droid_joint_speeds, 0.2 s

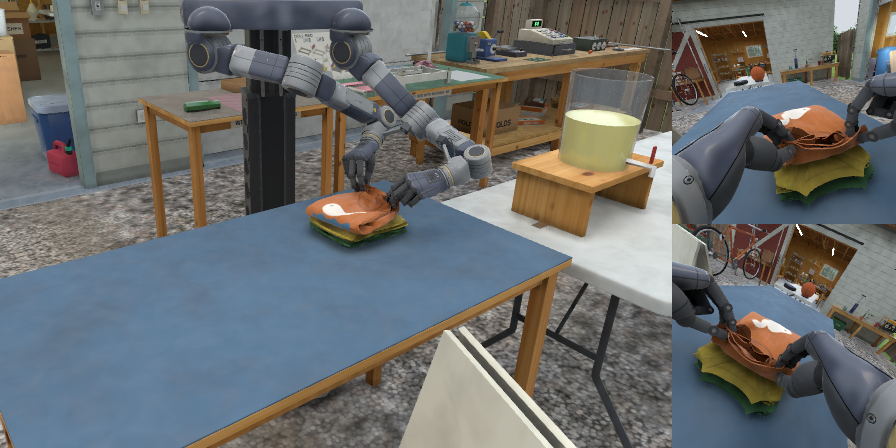R joints -47 82 -119 53 69 -111 164, 389 143 84, 40 -13 -91, 47 -82 32, 0, tips 15 41 123, 24 56 125, 6 56 125, -10 43 55, -22 42 50. L joints 37 56 -57 39 110 -96 -68, 513 182 85, -39 -51 -77, -38 85 -38, 0, tips 21 -43 123, 26 -59 126, 7 -48 122, -10 -43 56, -22 -42 51. Torso joints 567. Base. Camera 1772 -441 639, -86 32 -41, 33 94 3

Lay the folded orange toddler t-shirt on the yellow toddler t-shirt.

[-0.12, -0.07, -0.04, -0.19, -0.01, -0.05, -0.11, 1.00, 0.000, 0.000, 0.000, 0.000, 0.000, 0.000, 0.000, 0.000, 0.000, 0.000, 0.000, 0.000, 0.000, 0.000, 0.000, -0.04, 0.00, 0.04, -0.14, 0.05, -0.06, -0.10, 1.00, 0.000, 0.000, 0.000, 0.000, 0.000, 0.000, 0.000, 0.000, 0.000, 0.000, 0.000, 0.000, 0.000, 0.000, 0.000, 0.000, 0.000, 0.000, 0.00]
